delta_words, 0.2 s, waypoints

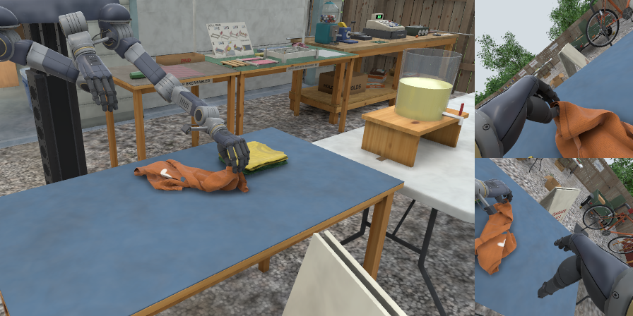R -384 352 1175, 0 100 0, 68 0 -73, 96, tips 15 -12 123, 21 106 124, 4 106 125, -13 107 122, -28 104 102. L 6 560 1170, 29 85 -44, -46 53 71, 6, tips 15 -37 124, 21 -57 125, 4 -58 126, -12 -56 121, -28 -58 109. Base. Camera 639, 1 41 91, 100 -3 0

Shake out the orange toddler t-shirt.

R right 0 tipaway 0 L away 1 tipaway 4 tipleft 2 open 18t500508500i500492499m500493499r500492500l500494500
